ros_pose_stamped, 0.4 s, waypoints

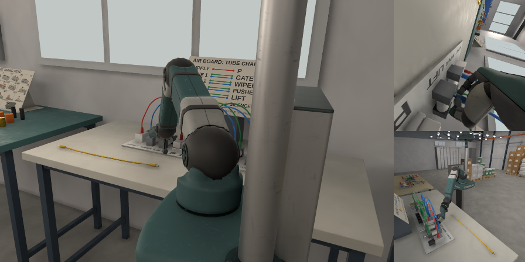R 456 -682 60, -12 -88 -46, 99 -16 6, 2, tips 18 35 106, 18 58 108, 6 45 63. Base. Camera -78 561 502, 28 -92 -29, -95 -30 4
pose: {position: {x: 0.4561, y: -0.6822, z: 0.0601}, orientation: {x: 0.661, y: 0.542, z: -0.379, w: 0.355}}
gripper: {position: 0.0019}
thumb: {thumb_x: 0.0177, thumb_y: 0.0347, thumb_z: 0.1063}
index: {index_x: 0.0183, index_y: 0.0577, index_z: 0.1079}
middle: {middle_x: 0.0062, middle_y: 0.0455, middle_z: 0.0627}
base: {forward: 0.0000, left: 0.0000, turn_left: 0.000}

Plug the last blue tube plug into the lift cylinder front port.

pose: {position: {x: 0.4553, y: -0.6833, z: 0.0617}, orientation: {x: 0.661, y: 0.544, z: -0.379, w: 0.352}}
gripper: {position: 0.0000}
thumb: {thumb_x: 0.0229, thumb_y: 0.0528, thumb_z: 0.0963}
index: {index_x: 0.0230, index_y: 0.0389, index_z: 0.0956}
middle: {middle_x: 0.0063, middle_y: 0.0454, middle_z: 0.0628}
base: {forward: -0.0001, left: 0.0000, turn_left: 0.000}
